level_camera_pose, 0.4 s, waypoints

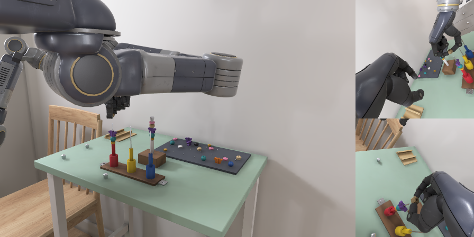R -203 220 802, 0 100 2, 0 -2 100, 4, tips 18 33 106, 18 59 108, 7 45 62, -10 43 56, -22 41 51. L -341 150 901, 44 90 4, -90 44 -8, 14, tips 15 -27 125, 15 -68 126, 6 -44 74, -10 -40 66, -22 -39 60. Base. Camera 391, 1 26 97, 100 -2 0
R449555451500600502500498600004t500500500i500500500m500500500r500500500l500500500 L415537475544590504410544492014t500500500i500500500m500500500r500500500l500500500 B500500500

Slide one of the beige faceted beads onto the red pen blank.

R450558451500600502501498600000t500505498i501493497l501499501 L415537475543590504410544492015t499501499m500501500l500500499
